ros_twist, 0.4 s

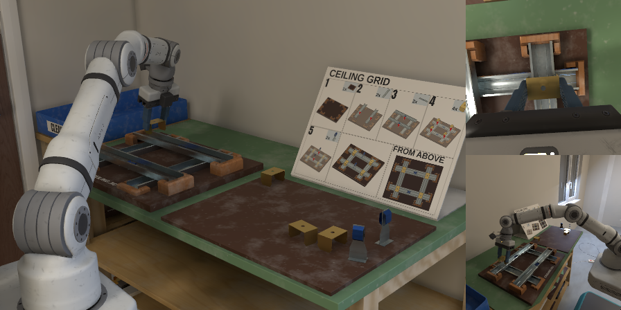R 593 522 943, -3 31 -95, 99 11 0, 51. Camera -336 -1066 1471, 57 75 -33, 79 -61 -3

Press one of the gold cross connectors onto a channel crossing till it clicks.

twist: {linear: {x: 0.000, y: 0.000, z: -0.026}, angular: {x: 0.03, y: 0.00, z: 0.00}}
gripper: {position: 0.041}
